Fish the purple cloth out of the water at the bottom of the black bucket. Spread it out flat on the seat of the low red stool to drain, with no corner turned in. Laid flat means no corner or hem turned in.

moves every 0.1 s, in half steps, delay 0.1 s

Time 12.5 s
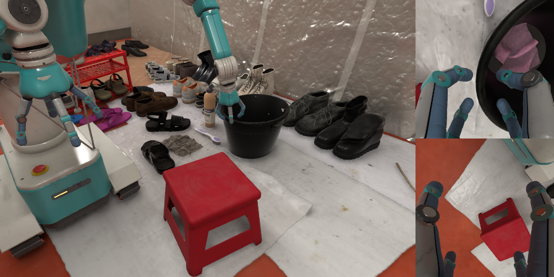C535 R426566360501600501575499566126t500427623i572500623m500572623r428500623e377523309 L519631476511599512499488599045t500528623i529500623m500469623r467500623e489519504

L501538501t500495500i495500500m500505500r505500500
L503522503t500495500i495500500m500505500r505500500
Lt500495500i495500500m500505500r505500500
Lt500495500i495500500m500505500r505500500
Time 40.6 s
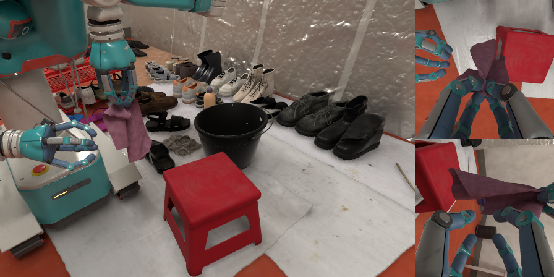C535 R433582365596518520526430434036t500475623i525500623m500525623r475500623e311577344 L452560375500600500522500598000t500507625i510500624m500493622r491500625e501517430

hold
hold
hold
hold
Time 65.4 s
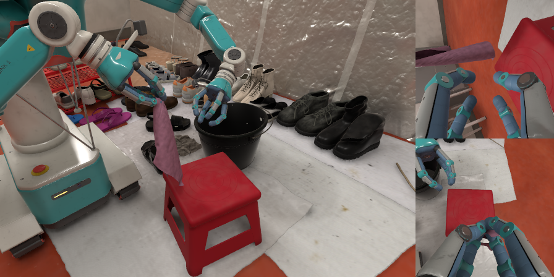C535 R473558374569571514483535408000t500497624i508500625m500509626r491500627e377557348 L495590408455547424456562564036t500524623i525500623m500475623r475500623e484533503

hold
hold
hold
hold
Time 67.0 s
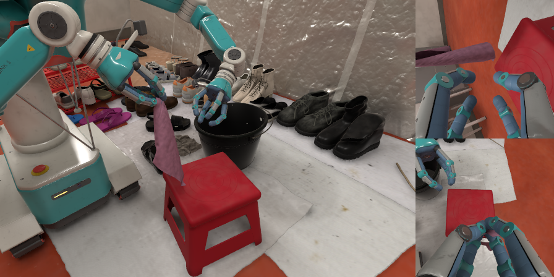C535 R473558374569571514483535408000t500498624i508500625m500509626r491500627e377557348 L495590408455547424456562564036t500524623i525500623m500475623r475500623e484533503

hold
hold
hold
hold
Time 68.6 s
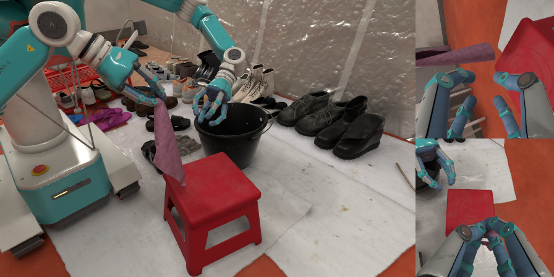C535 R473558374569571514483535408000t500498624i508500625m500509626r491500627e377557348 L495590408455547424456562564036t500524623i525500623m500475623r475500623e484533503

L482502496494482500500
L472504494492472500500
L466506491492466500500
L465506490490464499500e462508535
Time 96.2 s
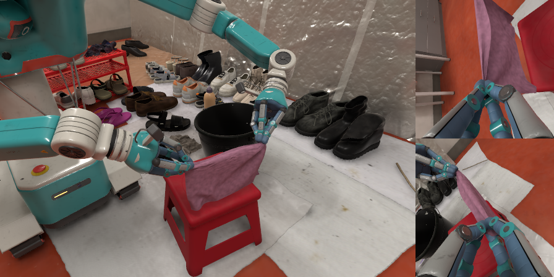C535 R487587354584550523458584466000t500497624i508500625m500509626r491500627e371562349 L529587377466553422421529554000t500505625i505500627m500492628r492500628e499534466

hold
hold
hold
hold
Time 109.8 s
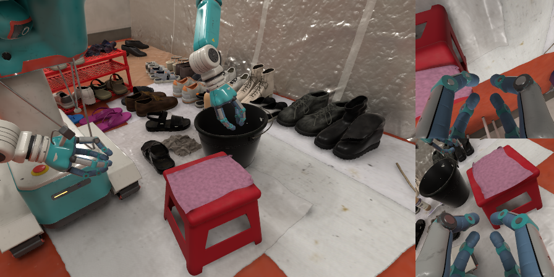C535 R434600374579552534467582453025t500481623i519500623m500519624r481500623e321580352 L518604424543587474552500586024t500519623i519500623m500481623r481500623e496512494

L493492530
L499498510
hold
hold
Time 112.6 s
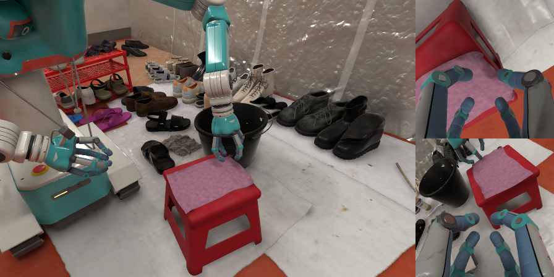C535 R434600374579552534467582453025t500481623i519500623m500519624r481500623e321580352 L514620402514597478582501558046t500530623i530500623m500470623r471500623e501527473

L509508494508522526500
L509510494508522526500
L509510492508524526500
L509508492508522526500
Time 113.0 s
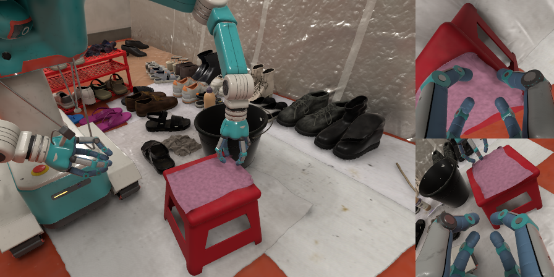C535 R434600374579552534467582453025t500481623i519500623m500519624r481500623e321580352 L515622401492598484588514544046t500530623i530500623m500470623r471500623e501528466

L506506494507518521500
L504508496504514516500
L503514497503508509500
L501522501
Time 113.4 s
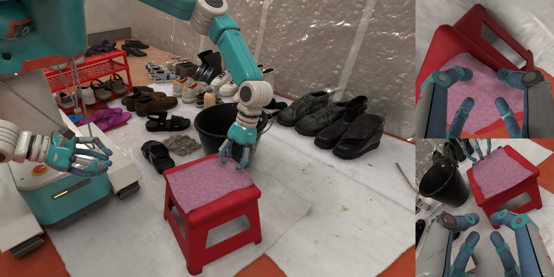C535 R434600374579552534467582453025t500481623i519500623m500519624r481500623e321580352 L516624399474596491591527533046t500530623i530500623m500470623r471500623e500533457

L500522503
L501518501
L503510500
hold
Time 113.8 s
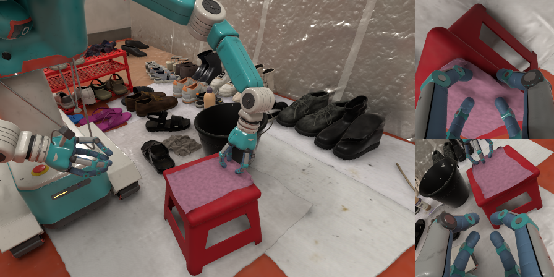C535 R434600374579552534467582453025t500481623i519500623m500519624r481500623e321580352 L516627399473596492591528532046t500530623i530500623m500470623r472500622e498536454

Lr498500501
hold
L501508504500502500500t500505500i504500500m500495500r492500502
L504506504503512500500t500513500i514500500m500487500r481500501
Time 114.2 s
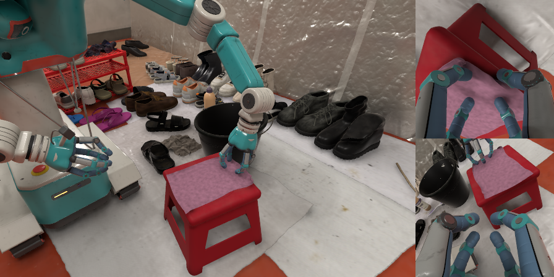C535 R434600374579552534467582453025t500481623i519500623m500519624r481500623e321580352 L516627399473596492591528532046t500530623i530500623m500470623r472500622e498536454

L507504504507522501500t500517500i522500500m500483500r473500501
L504504504504518501500i518500500r471500500
L500506506499508499500i509500500r472500499
L499508507496500499500i501500500r477500499
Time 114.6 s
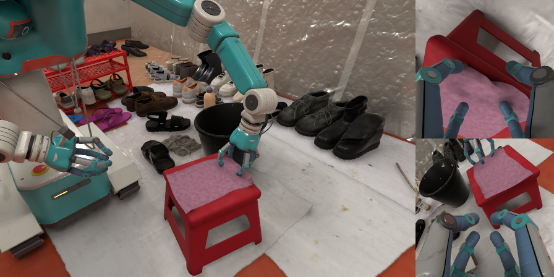C535 R434600374579552534467582453025t500481623i519500623m500519624r481500623e321580352 L517627400472596497593528522076t500546623i547500623m500456623r459500622e498537451

L499508507493496499500r482500499
L496508507i498500500r489500499
L496508507496496499500r496500499
L496508507496496499500r502500500
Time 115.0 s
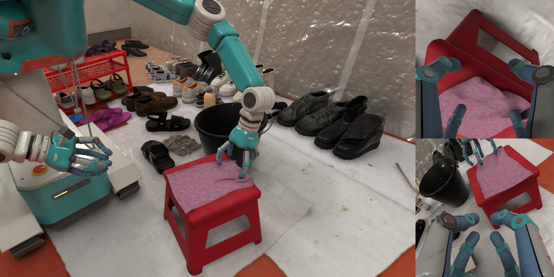C535 R434600374579552534467582453025t500481623i519500623m500519624r481500623e321580352 L517627401473596493594528522081t500548623i548500623m500453623r438500622e498536455

L494510508497496500500r510500501
L494510508497496500500r513500502e504492510
L494510508497496500500r512500501
L494510508499496501500i503500502
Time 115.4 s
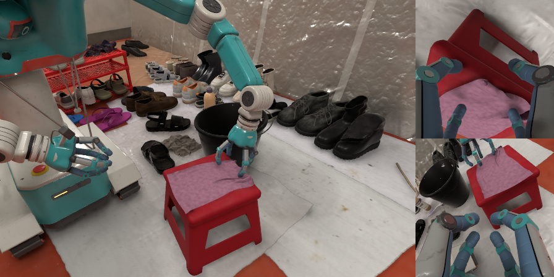C535 R434600374579552534467582453025t500481623i519500623m500519624r481500623e321580352 L516627402474596492593527524081t500548623i545500622m500453623r445500622e499535457

L493510510499496501500i504500502
L494510508497496500500i505500502
L494508506i507500501
L496498504
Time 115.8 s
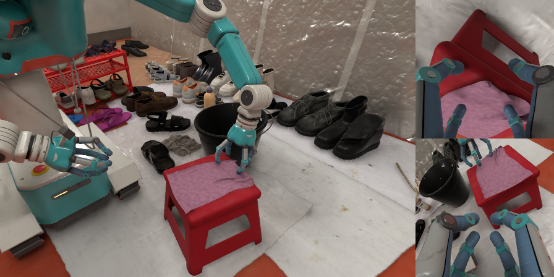C535 R434600374579552534467582453025t500481623i519500623m500519624r481500623e321580352 L516627403474596491592528527082t500548623i543500623m500453623r452500623e499535459

L497488503i509500501
L506474492
L511466480i499500500
L513474476
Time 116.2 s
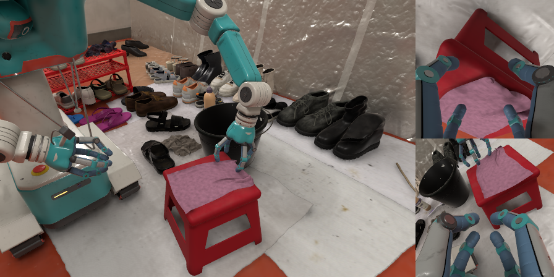C535 R434600374579552534467582453025t500481623i519500623m500519624r481500623e321580352 L515624403474596490592528527082t500548623i551500624m500453623r452500623e500533460

L513486479i497500499
L509494486
hold
Li499500500
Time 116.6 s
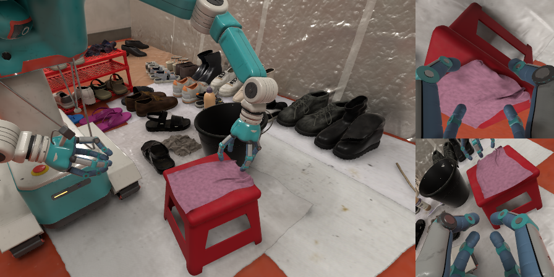C535 R434600374579552534467582453025t500481623i519500623m500519624r481500623e321580352 L518621399474596490592528527081t500548623i548500623m500453623r452500623e500532457

hold
L501502499499500499500
L501500493489500494500
L502498487477500489500
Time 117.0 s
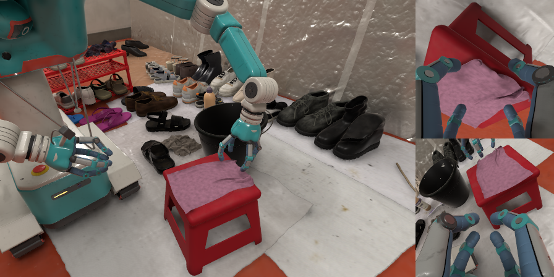C535 R434600374579552534467582453025t500481623i519500623m500519624r481500623e321580352 L518620398474596490592528527081t500548623i548500623m500453623r452500623e500532457

L504502484472500486500
L506508483472500486500
L506516489483500491500
L504522496494500497500
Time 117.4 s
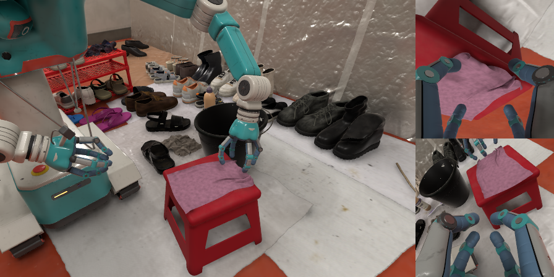C535 R434600374579552534467582453025t500481623i519500623m500519624r481500623e321580352 L519621395483595472595523522081t500548623i547500623m500453623r452500623e500532464

L501522499
L501518501
L497510506
L494510511
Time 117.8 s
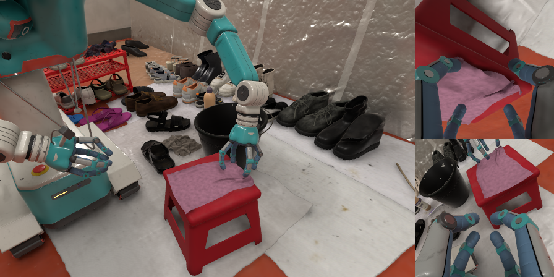C535 R434600374579552534467582453025t500481623i519500623m500519624r481500623e321580352 L519624394484594470595523522081t500548623i547500623m500453623r452500623e499535463

L491508517i502500501e504488513
L487508521
L486506523i507500501
L487506524i509500501
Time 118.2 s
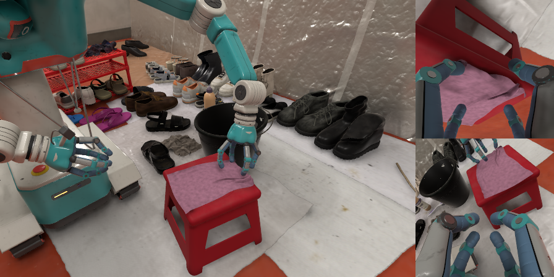C535 R434600374579552534467582453025t500481623i519500623m500519624r481500623e321580352 L518625396485594470595522521081t500548623i542500622m500453623r452500623e499534465

L487506524i511500501
L490506524i512500501
L491506520i513500501
L493506516i514500501
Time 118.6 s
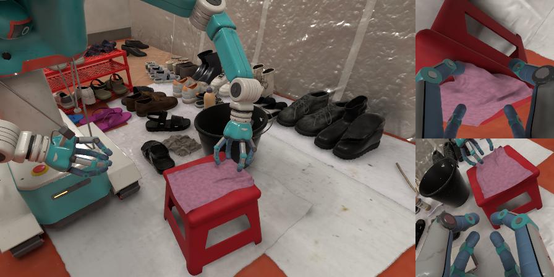C535 R434600374579552534467582453025t500481623i519500623m500519624r481500623e321580352 L515625400485594470595523522082t500548623i542500623m500453623r452500623e499532470

L496498510i514500500
L497490508i514500500
L499476504i511500499
L503462500i501500500
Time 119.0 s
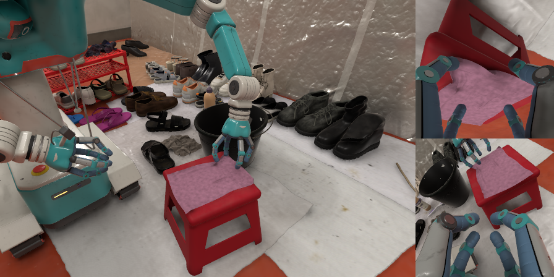C535 R434601374578552534467582453025t500481623i519500623m500519624r481500623e321580352 L514624402484594470595523521082t500548623i553500624m500453623r452500623e499531472

L503458497i494500500
L504462496i492500500
L503476497i493500500
hold
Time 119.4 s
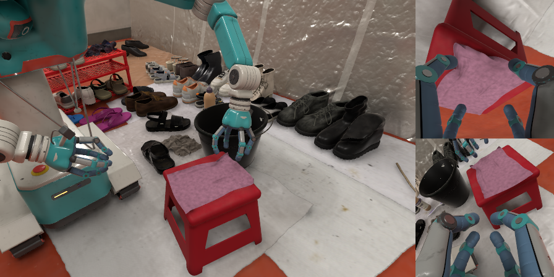C535 R434600374579552534467582453025t500481623i519500623m500519624r481500623e321580352 L515615402485594470595522521081t500548623i551500623m500453623r452500623e501525474

hold
hold
L494498508500492497500
L486496517504484493500
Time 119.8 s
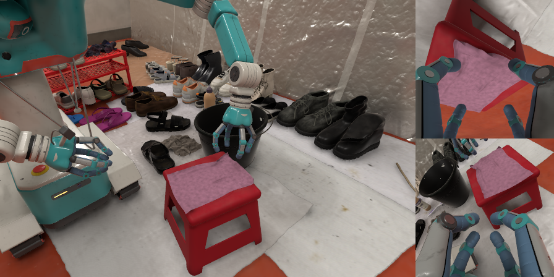C535 R434600374579552534467582453025t500481623i519500623m500519624r481500623e321580352 L515614402484594470595523521081t500548623i548500623m500453623r452500623e501524474

L479494530509476489500
L473494535510470487500
L470492535510466487500
L473492532509468489500
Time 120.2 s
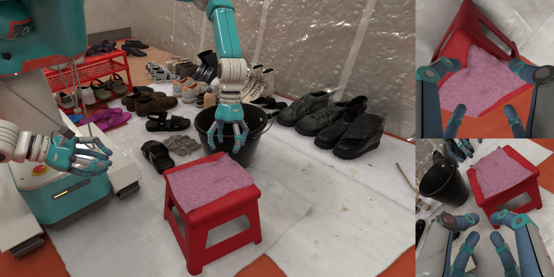C535 R434600374579552534467582453025t500481623i519500623m500519624r481500623e321580352 L510613407497596473591514538081t500548623i548500623m500453623r452500623e501519479

L486494520504480493500
L496498507e503492497
hold
hold
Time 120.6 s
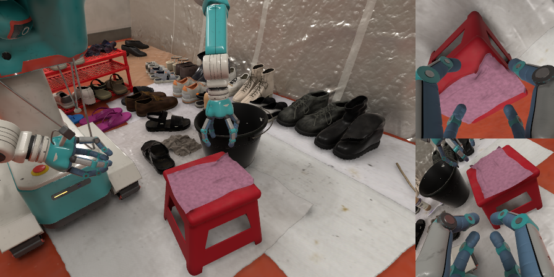C535 R434601374578552534467582453025t500481623i519500623m500519624r481500623e321580352 L507612412506597478585507552081t500548623i548500623m500453623r452500623e501517482

L503506492500496497500
L503512480497492494500
L506518469496488493500
L506522463494486491500
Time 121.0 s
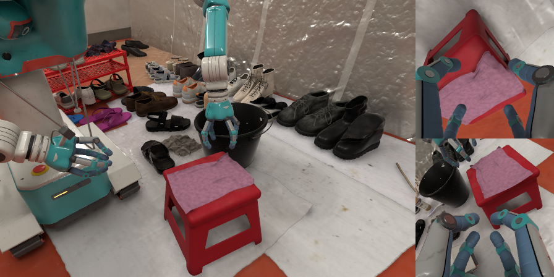C535 R434600373579552534467582453025t500481623i519500623m500519624r481500623e321580352 L507613409509597477584505555081t500548623i548500623m500453623r452500623e501519480

L507524459494486489500
L506524460494486489500
L506520466494488491500
L504516476497492494500
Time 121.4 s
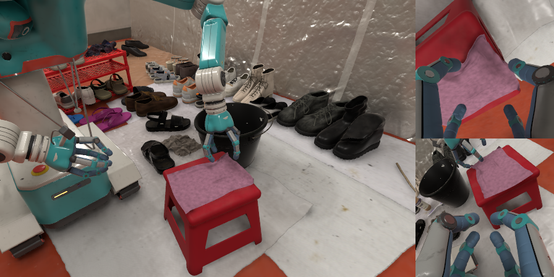C535 R434600374579552534467582453025t500481623i519500623m500519624r481500623e321580352 L509618401519595475577502563081t500548623i548500623m500453623r452500623e500527475

L503518489499496496500
L500524494
L500524500
L499518501
